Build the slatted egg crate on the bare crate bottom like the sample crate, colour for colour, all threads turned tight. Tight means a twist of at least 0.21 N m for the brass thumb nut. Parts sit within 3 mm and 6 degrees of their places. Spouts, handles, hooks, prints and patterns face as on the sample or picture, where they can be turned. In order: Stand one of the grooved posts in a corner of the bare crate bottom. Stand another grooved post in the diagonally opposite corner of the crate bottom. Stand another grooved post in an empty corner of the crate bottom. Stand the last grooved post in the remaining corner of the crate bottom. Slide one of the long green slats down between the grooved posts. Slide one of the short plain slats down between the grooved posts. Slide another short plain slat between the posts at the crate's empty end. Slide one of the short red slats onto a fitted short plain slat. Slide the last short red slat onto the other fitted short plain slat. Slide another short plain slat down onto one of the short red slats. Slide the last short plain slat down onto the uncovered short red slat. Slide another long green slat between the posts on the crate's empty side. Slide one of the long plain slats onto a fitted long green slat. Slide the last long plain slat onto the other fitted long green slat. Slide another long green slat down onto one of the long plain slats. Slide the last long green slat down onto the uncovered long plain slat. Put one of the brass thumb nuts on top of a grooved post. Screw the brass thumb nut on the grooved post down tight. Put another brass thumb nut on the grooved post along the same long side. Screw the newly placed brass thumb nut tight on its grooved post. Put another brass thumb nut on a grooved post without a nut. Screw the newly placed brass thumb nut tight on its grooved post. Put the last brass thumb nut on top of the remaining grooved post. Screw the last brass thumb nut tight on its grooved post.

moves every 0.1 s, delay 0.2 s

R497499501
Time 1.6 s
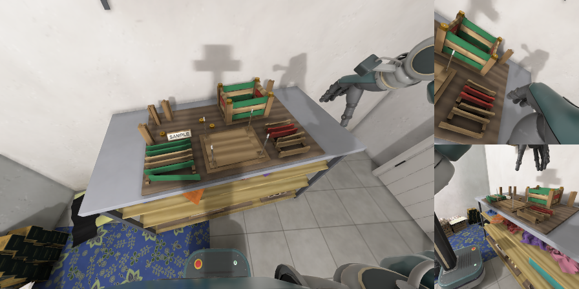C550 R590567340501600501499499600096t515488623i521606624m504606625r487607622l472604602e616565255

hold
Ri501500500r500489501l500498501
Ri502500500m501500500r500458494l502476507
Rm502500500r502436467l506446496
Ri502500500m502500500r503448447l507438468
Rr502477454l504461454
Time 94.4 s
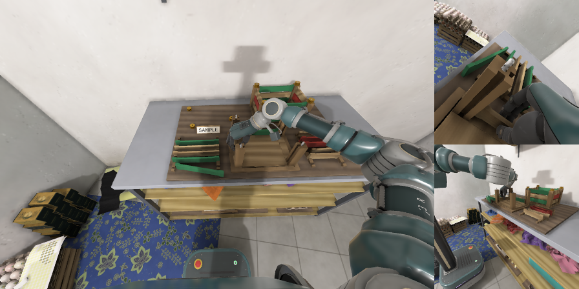C550 R520621345494600501400494497006t515536625i523556626m506557625r490543556l478542551e597567288

Rt500498500i500503500m500503500
Rt500497500i500503500m500504500r500500501l500500501
Ri500503500r500499502l500499504
Rr500498506l500499503
Rt500499500r500499504l501498505
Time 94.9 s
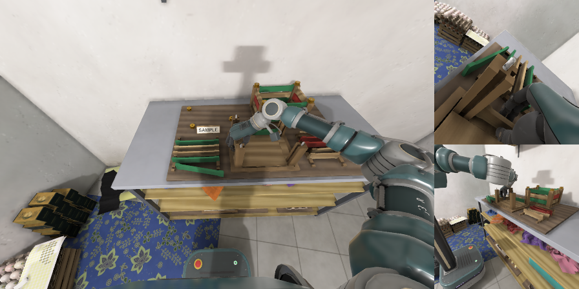C550 R520621345494600501400494496013t515533624i523561625m506561625r490543557l478541552e597567288

Ri500501500l501500503
Rr500498503l500500503
R498497499r500498504l500500502
R498490499
R499479499500501500500r500500502l501500501
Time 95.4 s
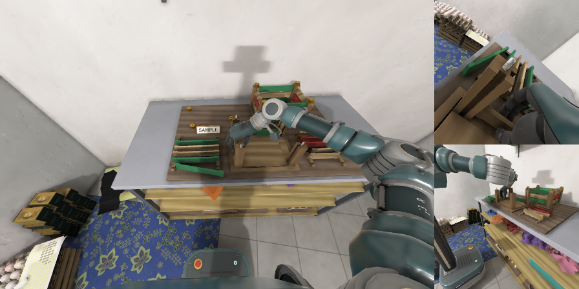C550 R520621345494600501400494496015t515532624i523562625m506562625r490540563l478540557e597566288

R500468499499503500500r500501501l501500501
R507461501499507499500r500501501
R517459504500513499500l500499501e520480481
R529463507500517500500
R539469509500520500500
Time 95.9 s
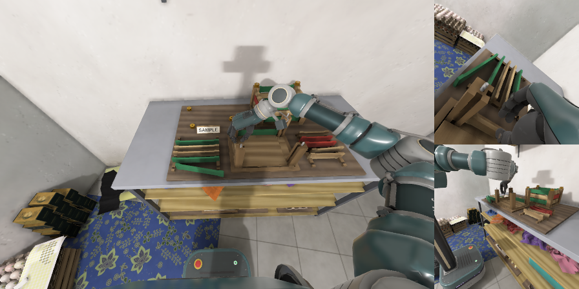C550 R524603346494600501400494508015t515532624i523562625m506562625r490540566l479540559e601559286

R545476511500521500500
R546483511500521499500
R547488512499522499500
R547492512499522499500e516495471
R547495512500522499500e514495473
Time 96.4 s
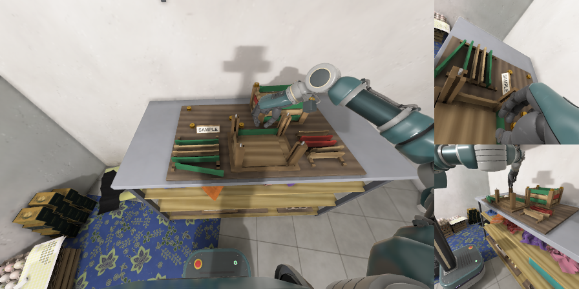C550 R548591353495600503411495545015t515532624i523562625m506562625r490540566l478539559e610553273

R546498511500522499500e512497475
R546501511500522500500e510499478
R545502511500522500500
R546505511500522499500
R546509511499522499500
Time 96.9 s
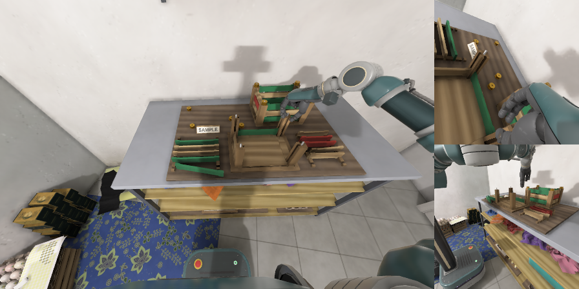C550 R574590360497600504437495577015t515532624i523562625m506562625r490540566l478539559e615551263

R546513511499522499500
R545516511500522499500
R544521511500521499500
R541529510500520500500
R531534507500518500500
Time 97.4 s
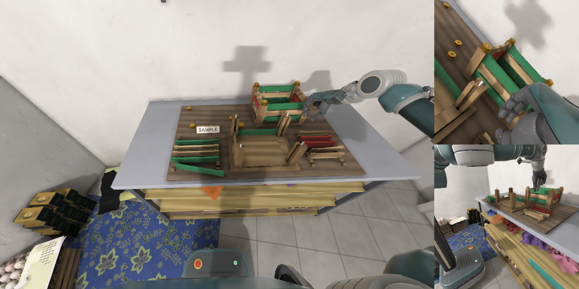C550 R600597366500600504473496596015t515532624i523562625m506562625r490540566l478539559e616552260

R520537504500516499500
R509534502500511499500e498507505
R501528500500505500500e498506505
R498517498e499504502
R496508497e499505503
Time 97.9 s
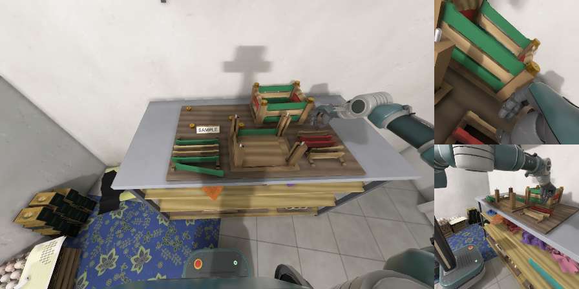C550 R611615369501600504497496600015t515532624i523562625m506562625r490540566l478539559e615555261

R496501498500500499500
hold
hold
hold
hold
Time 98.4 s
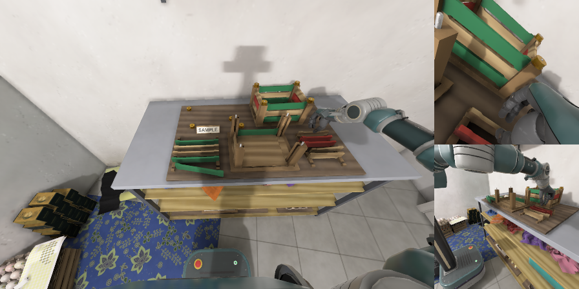C550 R611617369501600504497496600015t515532624i523562625m506562625r490540566l478539559e615555261

hold
R496499498
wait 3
R498505498
R498511498
R497515498
R496516498
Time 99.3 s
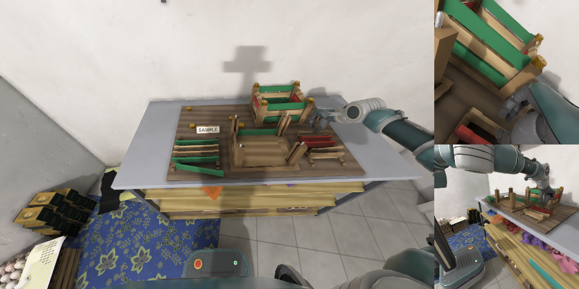C550 R612619369501600504497496600015t515532624i523562625m506562625r490540566l478539559e615556261

R496514498
R497510498
R497505498
R497502497
hold
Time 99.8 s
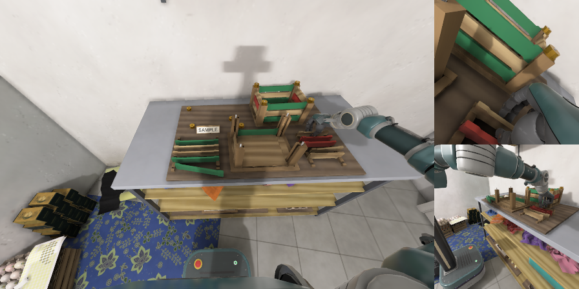C550 R611625369501600504497496600015t515532624i523562625m506562625r490540566l478539559e615558262

hold
hold
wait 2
R497500498t500499500
hold
hold
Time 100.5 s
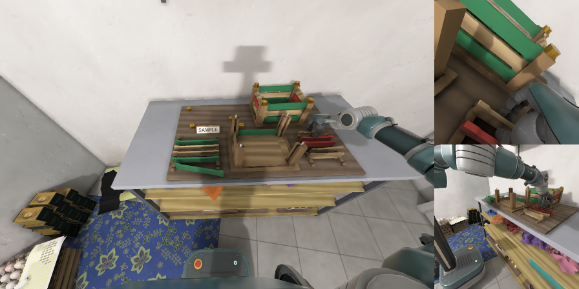C550 R612625369501600504497496600015t515532624i523562625m506562625r490540566l478539559e615558262

hold
Rt500505500i500495500m500495500
R496501498499500501500
Rt500505500i500495500m500495500
R496500498t500505500i500494500m500494500
Rt500500499m500494500
Rt500502499i500498499m500498499
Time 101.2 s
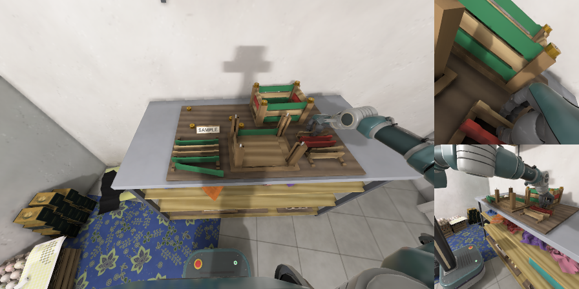C550 R611625369500600504497496600006t515536625i524557626m506557626r490540566l478539559e614558262

Rt501509497i499497498m500497497r500500499l501500499
Rt502515495i499496497m499496496r500500497l501500497
R497499498t502516495i499494498m499494497
R497497498r500500497
R496492498t501513496i498493498m500493497r500500497l501501497
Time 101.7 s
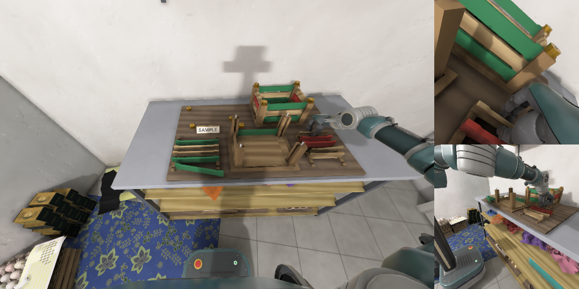C550 R611625369500600503497497600003t515538624i524556625m506556625r490540564l479539557e614558262

R496487498500499500500
R496477498501495500500r500500497
R496468497500489500500i499493497r500500497l500500498
R492460495500479500500
R487455493500471500500r500501497l500500498
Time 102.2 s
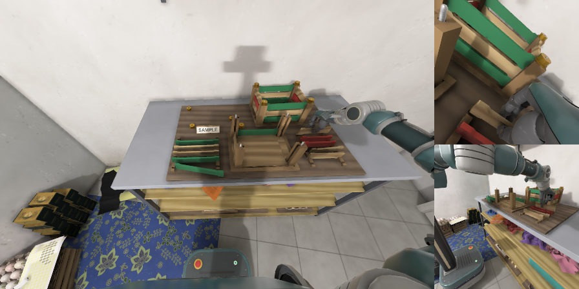C550 R611616369500600504489496599003t515538624i523556626m507556625r490540560l479540554e615556261

R481457489500466500500
R476460486500464500500e496494512
R472466484500464500500r500501499l500501499
R469470482500464501500
R467476480500464501500
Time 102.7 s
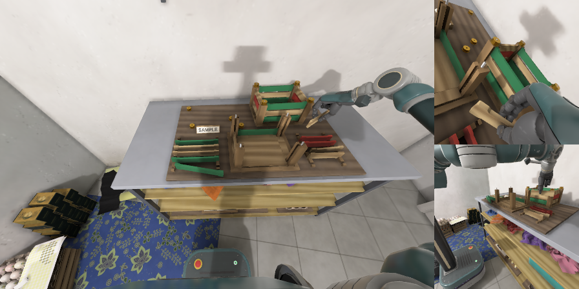C550 R602593363498600504435496576003t515538624i524556625m507556625r490541557l479540552e614552264

R464480478500464500500t502513495r499501499l500501499
R460485476499464500500
R458490475499465500500
R462498478499470500500
R469507481499477500500e496504508
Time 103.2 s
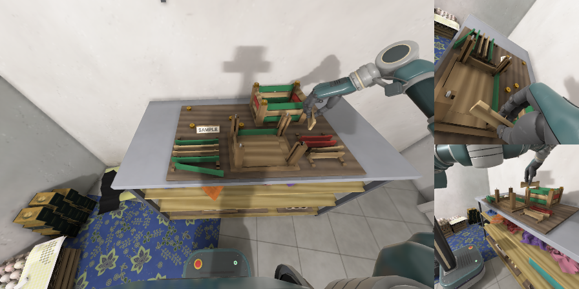C550 R583583352495600501402495519003t515538624i524556625m507556625r490542556l478542551e611551271

R481514489499487500500e499502501
R493516495499495500500e500504500
R499511498
R499505499
R498501499
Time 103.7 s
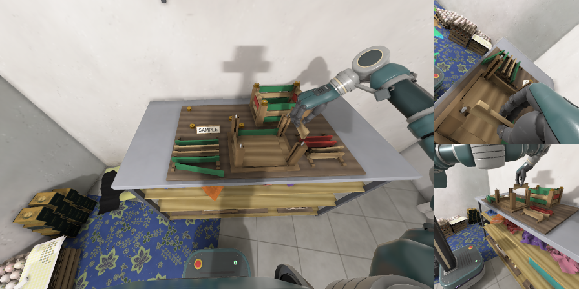C550 R575588347494600499400494497003t515538624i524556625m507556625r490542556l478542551e610553273

hold
hold
hold
R499502499499500499500
R499504499499501498500
R498505499499501497500
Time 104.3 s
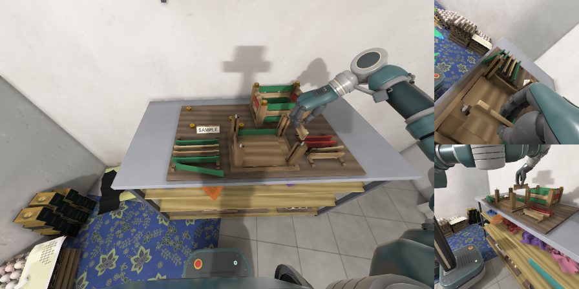C550 R575589347495600498400495497003t515538624i524556625m507556625r490542556l478542551e610553273

R498505498499501497500
R498504498
R498505499
R498505500
R498505500
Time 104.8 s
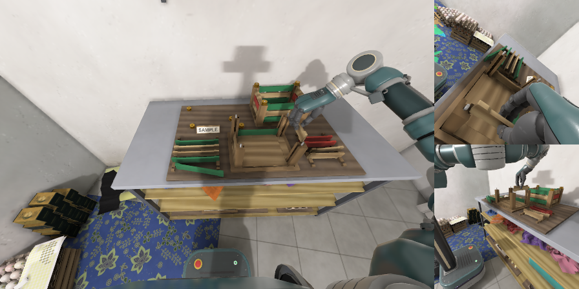C550 R575591347498600497400498498003t515538624i524556625m507556625r490542556l478542551e610553273

R498506499501500500500
R498506498503500500500
R499503498
hold
hold
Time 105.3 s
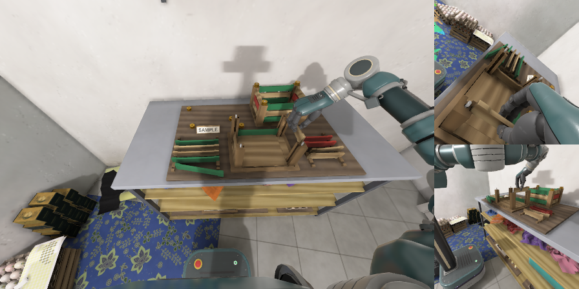C550 R575594347498600500400498498003t515538624i524556625m507556625r490542556l478542551e610554272

Rt502512496m499492496r500501500
R498501499
R498506499500500499500
R498513498
R498519498501500499500
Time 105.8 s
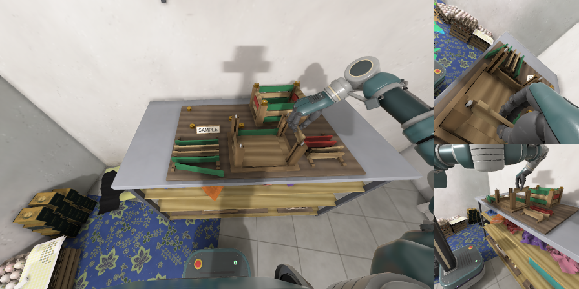C550 R575595347498600500400498498003t515538624i524556625m507556625r490543556l478542551e610554272

R498523499
R498527499
R498529499
R499529499
R499527499
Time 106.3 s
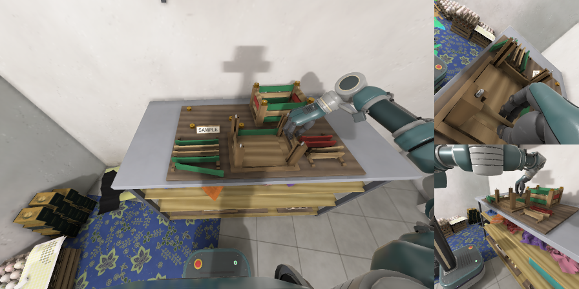C550 R575608347499600500400499498003t515538624i524556625m506556625r490543556l478542551e611558271

R498524498e499507501
R498520499e499504501
R499515499
R499510499
R498505498
